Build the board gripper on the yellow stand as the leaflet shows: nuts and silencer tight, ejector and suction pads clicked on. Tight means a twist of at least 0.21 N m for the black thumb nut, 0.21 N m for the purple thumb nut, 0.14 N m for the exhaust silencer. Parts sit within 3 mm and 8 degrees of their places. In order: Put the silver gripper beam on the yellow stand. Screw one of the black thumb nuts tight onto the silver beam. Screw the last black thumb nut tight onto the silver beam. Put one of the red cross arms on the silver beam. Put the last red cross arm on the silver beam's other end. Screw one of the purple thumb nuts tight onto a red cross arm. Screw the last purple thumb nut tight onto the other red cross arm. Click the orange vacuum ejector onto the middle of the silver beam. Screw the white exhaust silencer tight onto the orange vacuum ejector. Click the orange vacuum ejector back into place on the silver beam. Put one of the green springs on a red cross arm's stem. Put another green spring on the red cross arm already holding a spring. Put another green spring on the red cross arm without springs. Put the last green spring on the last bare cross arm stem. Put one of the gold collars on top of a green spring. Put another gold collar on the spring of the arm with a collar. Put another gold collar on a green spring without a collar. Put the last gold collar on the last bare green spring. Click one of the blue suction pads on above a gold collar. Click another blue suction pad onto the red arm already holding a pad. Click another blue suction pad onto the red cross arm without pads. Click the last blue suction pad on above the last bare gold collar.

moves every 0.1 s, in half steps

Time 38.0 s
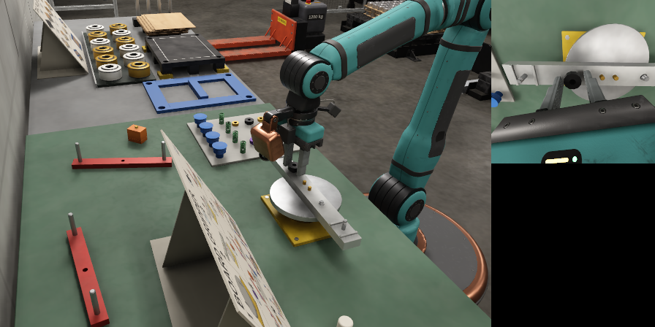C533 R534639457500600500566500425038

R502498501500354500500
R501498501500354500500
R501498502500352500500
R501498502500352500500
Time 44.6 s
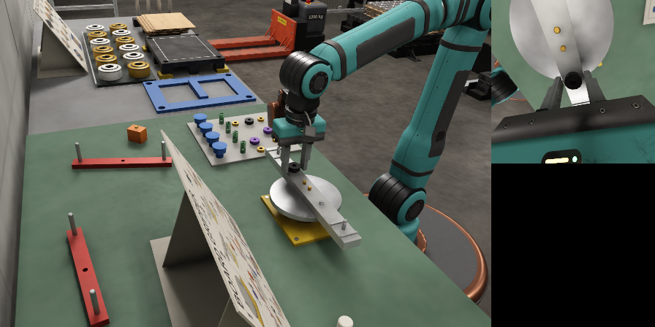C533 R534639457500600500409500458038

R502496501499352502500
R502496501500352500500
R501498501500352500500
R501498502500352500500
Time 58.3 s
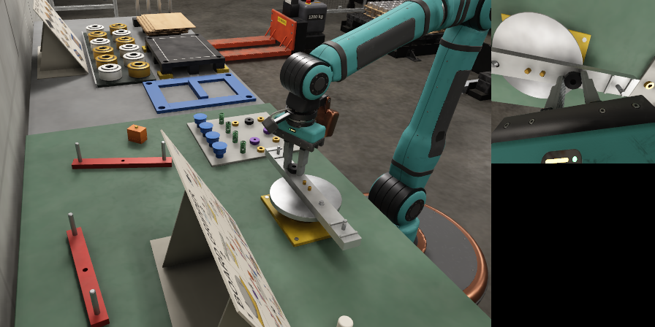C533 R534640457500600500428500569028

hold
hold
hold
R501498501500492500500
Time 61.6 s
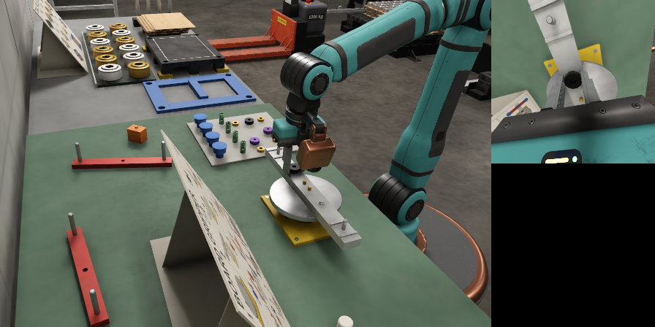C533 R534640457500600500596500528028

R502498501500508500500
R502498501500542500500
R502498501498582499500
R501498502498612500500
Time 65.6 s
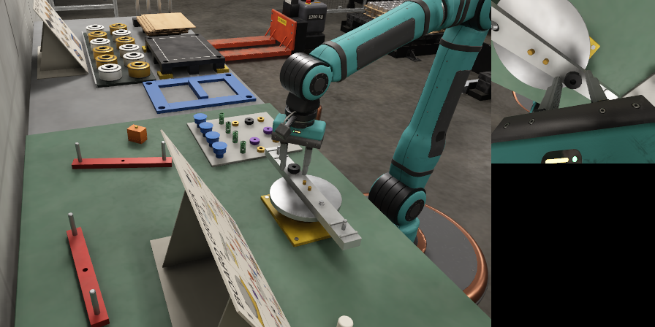C533 R534640457500600500405500532042

R497448518498490501500
R494434538500478500500
R485446572500458500500
R476468600500438500500
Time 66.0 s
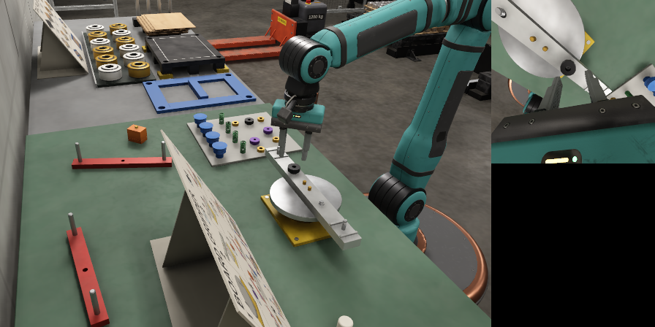C533 R533631462500600500402500522042

R469494621500426500500
R468508631500420500500
R469516635502418500500
R469518636502416502500
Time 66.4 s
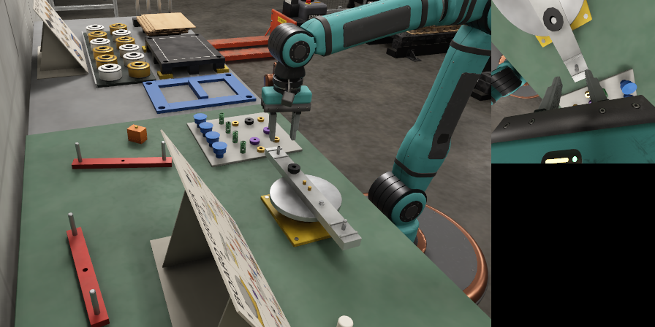C533 R528631479501600499401500485042

R467518636502416502500
R467518637501416503500
R466518637502418501500
R469518636502418501500
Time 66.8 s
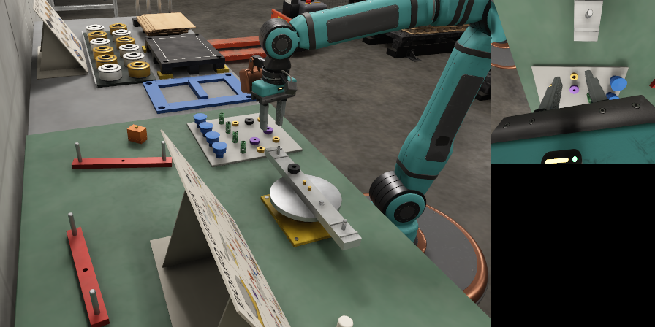C533 R522634503500600499422500438042

R469518636502418501500
R469518636503416503500
R467518636504416502500
R467518636503416501500
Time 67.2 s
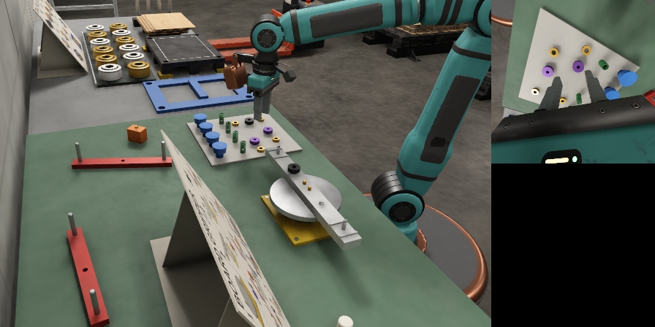C533 R517637525500600499457499410042

R467520637503416501500
R468522633503418501500
R473538616502430502500
R480552592502444500500
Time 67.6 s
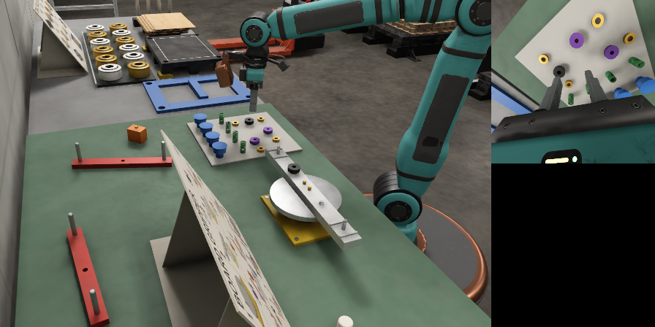C533 R512640543500600499496499400042

R487556558502464500500
R493548530
R499530510
R502514502
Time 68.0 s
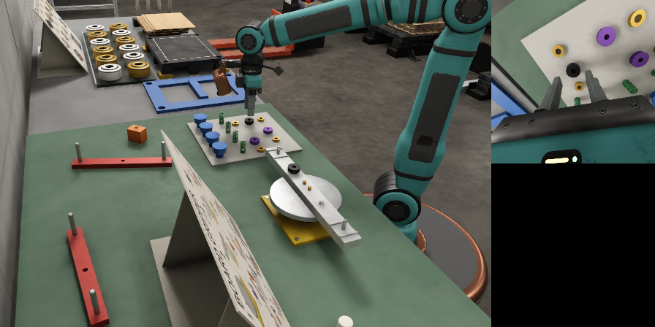C533 R509649553500600500516500401042

hold
hold
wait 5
R502504498
R503514496
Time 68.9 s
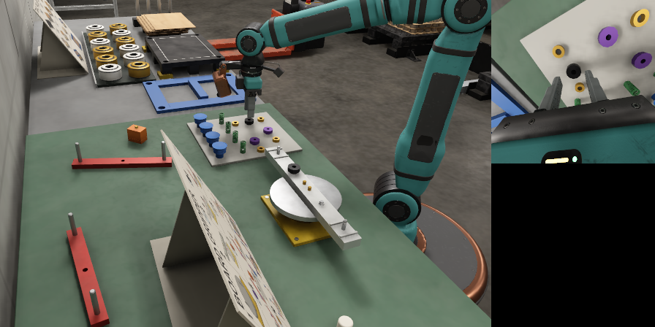C533 R509650553500600500516500401042

R503528496
R504540499
R504540499
R504532499
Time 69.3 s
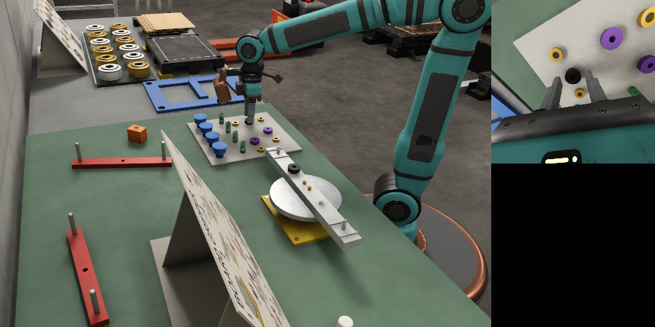C533 R510656553500600500516500401042

R502518498
hold
hold
hold
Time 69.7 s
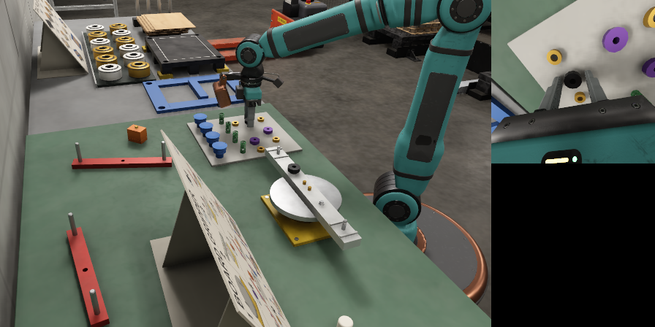C533 R510658552500600500516500401042

R502498500500502500478
hold
hold
hold
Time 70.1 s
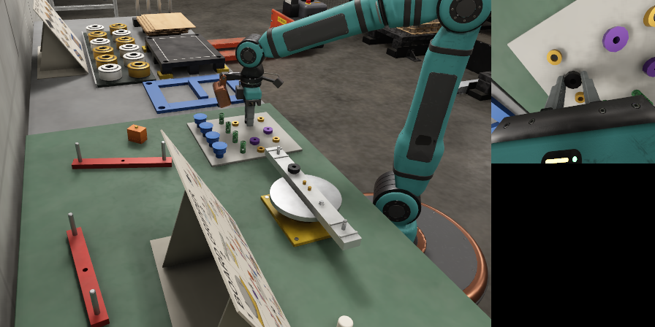C533 R510658553500600500515500401028

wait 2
R502484498
R502466498500498500500
R503434492500496500500
R507406483500490500500
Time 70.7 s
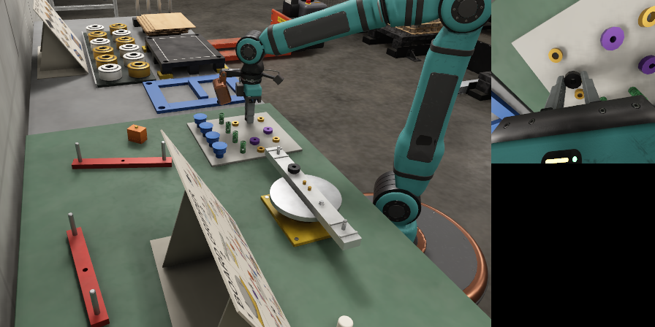C533 R510654552500600500516500401028

R513390460500474500500
R523392431500456500500
R532414400500436500500
R539440380500424500500
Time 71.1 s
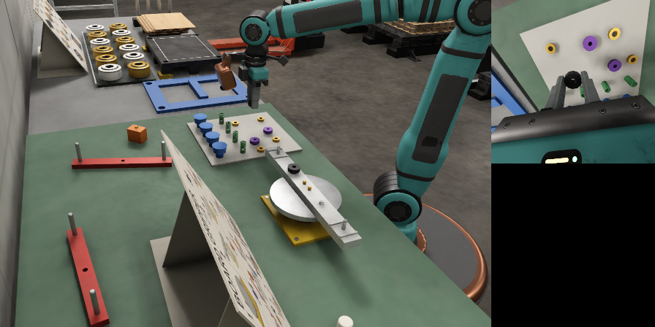C533 R512638543500600501536501407028

R540462368498414499500
R542476362498410499500
R543482360498410499500
R543484359497410500500
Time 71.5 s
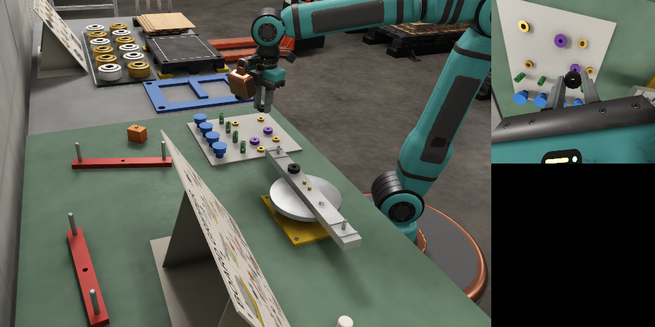C533 R518633522500600501575501434028

R543486358497410500500
R543486360497408499500
R543486359497408499500
R543484359497408499500
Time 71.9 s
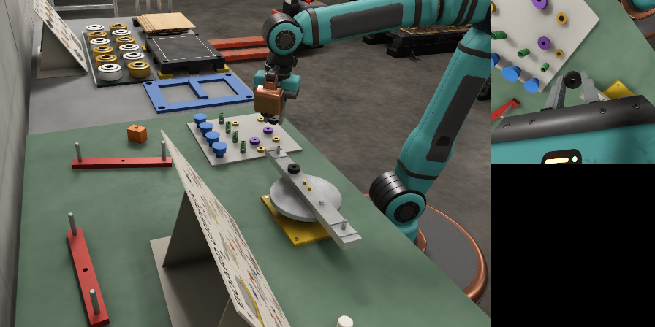C533 R525631499499600501598501479028

R543484360498408498500
R544486360498408498500
R544486360498408498500
R542486359498410500500
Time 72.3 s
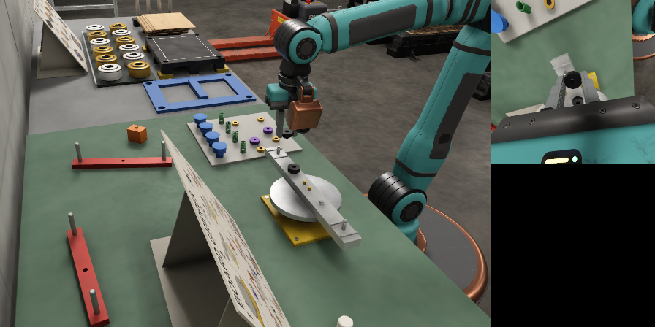C533 R531628477500600501596500529028

R541486358498410499500
R542486359498408499500
R542486357498408499500
R544486358498408499500
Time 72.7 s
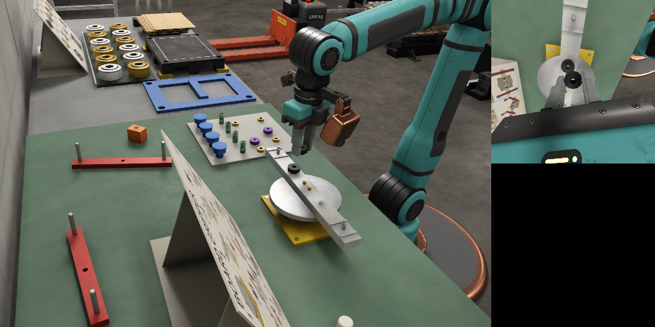C533 R538626455499600501570500572028

R542490359499410499500
R541498364499412498500
R535524388499426498500
R527550415499444498500
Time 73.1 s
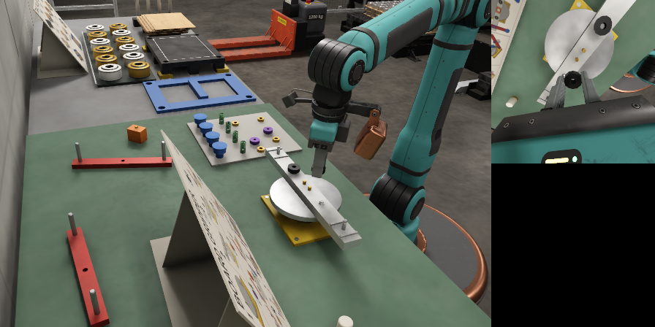C533 R544626433500600501529499596028

R516560449
R509554474498484500500
R505534491498494500500
hold
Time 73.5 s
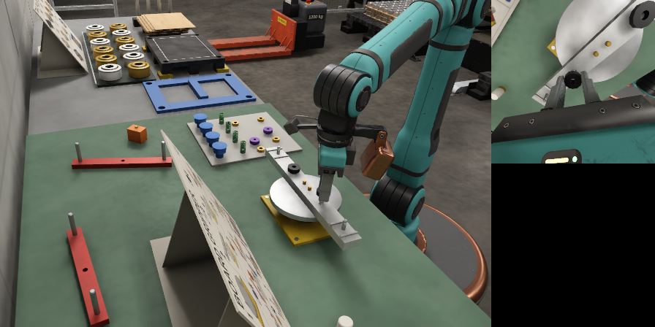C533 R546634427500600500515500599028

hold
hold
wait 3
R500498502
R501498504
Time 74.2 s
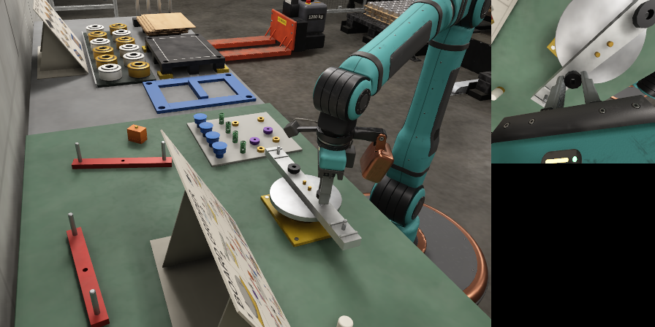C533 R546636427500600500515500599028

hold
hold
hold
R500504502
R500510502
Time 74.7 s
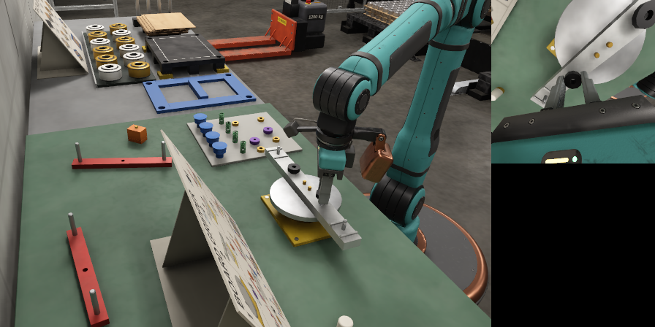C533 R546636427500600500515500599028

R500514502
R502514502
R502510502
hold
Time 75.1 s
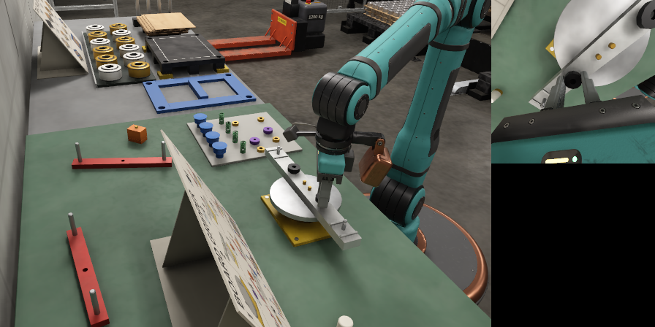C533 R546638427500600500515500599028

hold
R502502502500542500500
R502502502500586500500
R500502502500620500500
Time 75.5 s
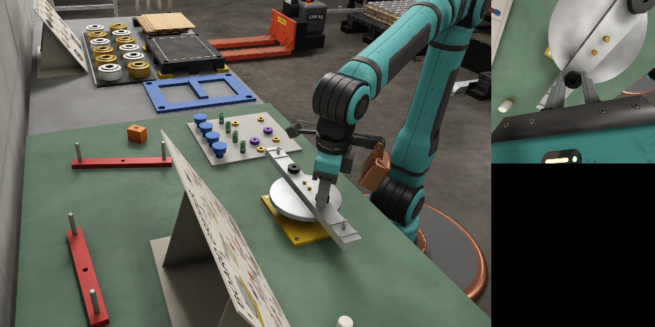C533 R546638427500600500540500592028

R501502502500634500500
R501502502500638500500
R501502502500640500500
R500502503500642500500
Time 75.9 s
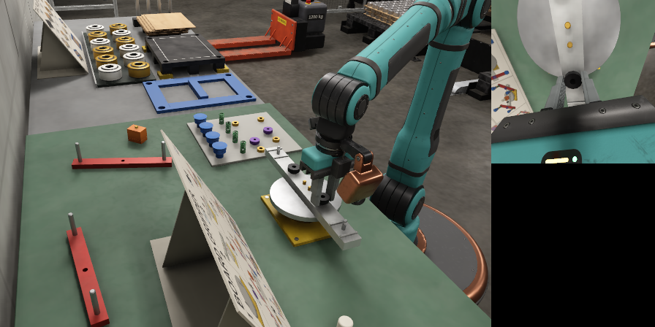C533 R546638427500600500592500539028

R501502503500642500500
R501502503500642500500
R502502502500640500500
R500502502500640500500
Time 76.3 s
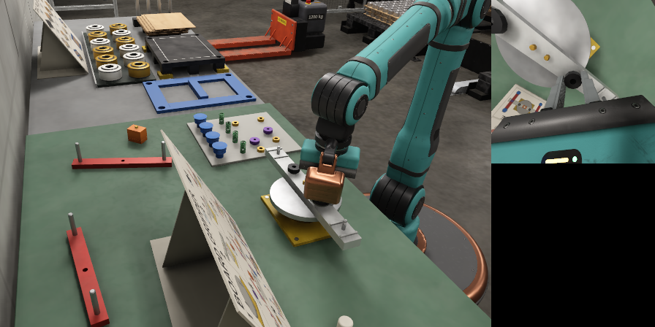C533 R546638427500600500593500463028

R501502504500640500500
R502502504500640500500
R502502503498642501500
R500502503500642500500
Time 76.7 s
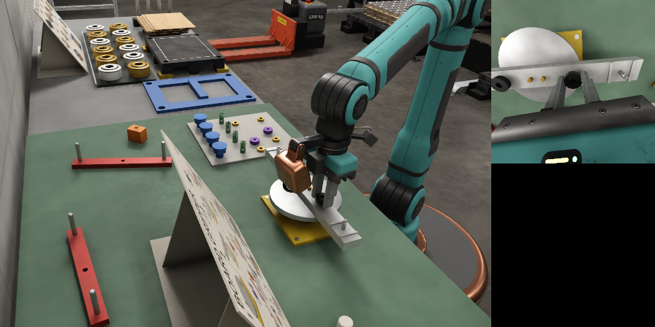C533 R545638427500600500540500409028

R501502503500642500500
R501502503500640500500
R502502502500640500500
R502502504500640500500
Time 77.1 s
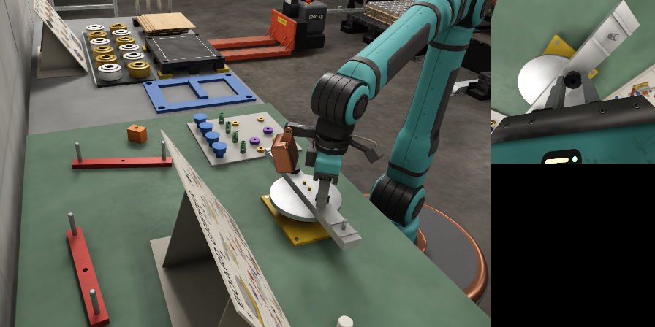C533 R545638427500600500465500406028

R501502504500640500500
R502502504500642500500
R502502503500642500500
R503502503500642500500
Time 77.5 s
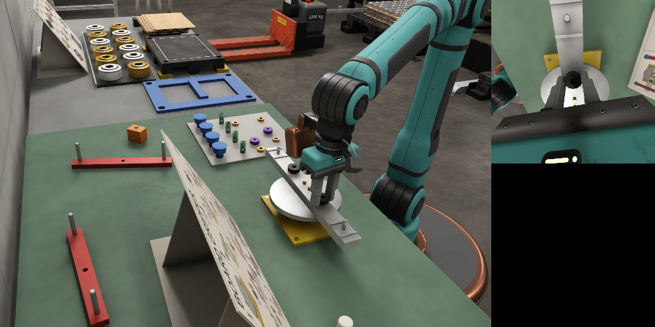C533 R545639427500600500409500458028

R502502504500640500500
R501502503500640500500
R502502502500634500500
R502502502500598500500
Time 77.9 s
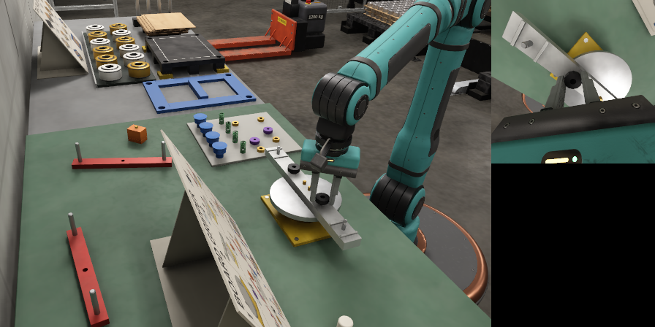C533 R546639427500600500405500532028

R500502502500556500500
hold
hold
hold
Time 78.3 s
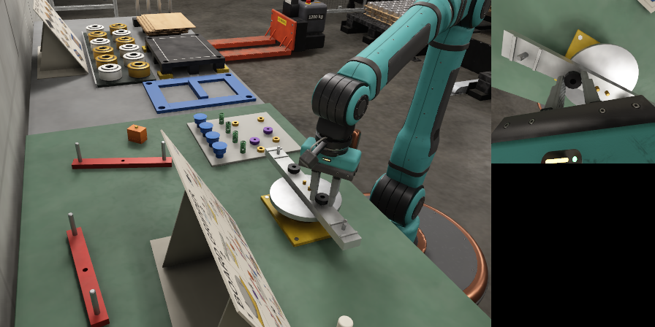C533 R546639427500600500412500547028

hold
R502502504500500500510
hold
hold
hold
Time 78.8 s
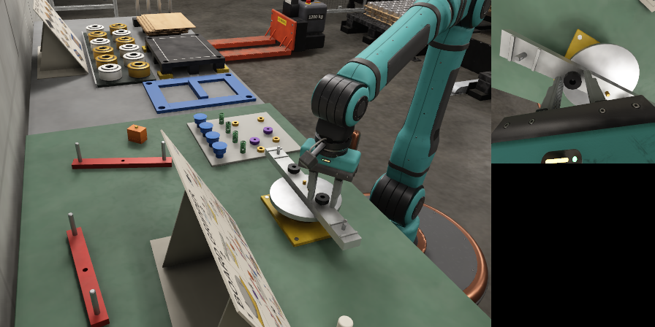C533 R546639427500600500412500547038

R501496502500476500500
R500496500500432500500
R500498500500392500500
R502498499500366500500
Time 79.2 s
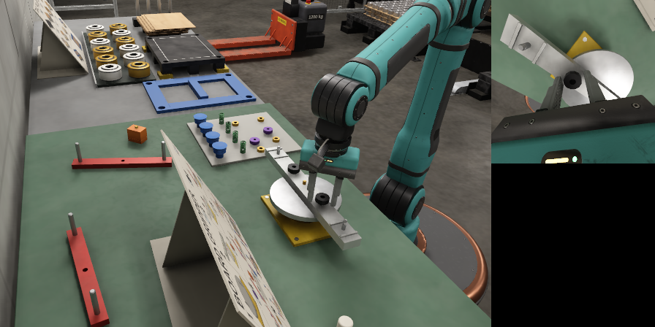C533 R545639427500600500402500520038

R502498502500356500500
R502496502500354500500
R502496502500352500500
R502496501500352500500
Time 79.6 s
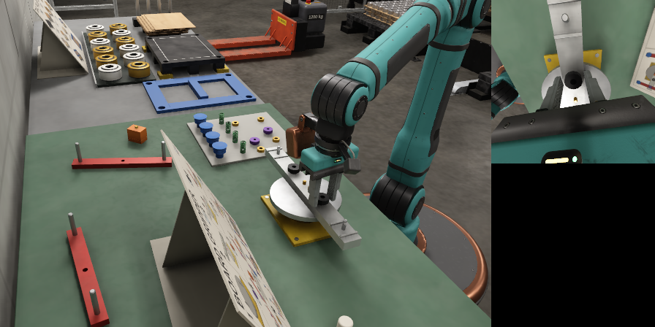C533 R546639427500600500418500443038

R502496501499352502500
R501498501499352501500
R501498502498354501500
R501498502500354500500
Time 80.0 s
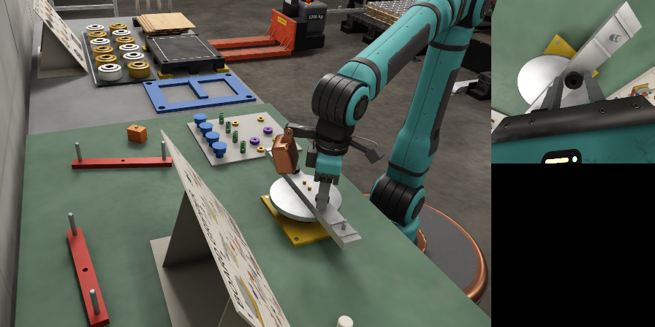C533 R546639427500600500486500401038

R502496502500352500500
R502496500500352500500
R502496501500352500500
R502498501500352500500
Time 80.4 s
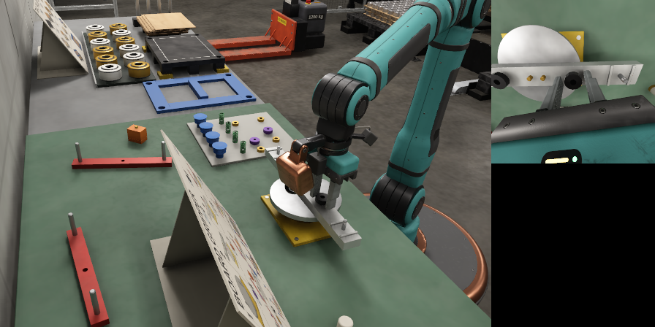C533 R546639427500600500563500422038

R500498503500352500500
R501498502500352500500
R501498502500354500500
R501498502500354500500
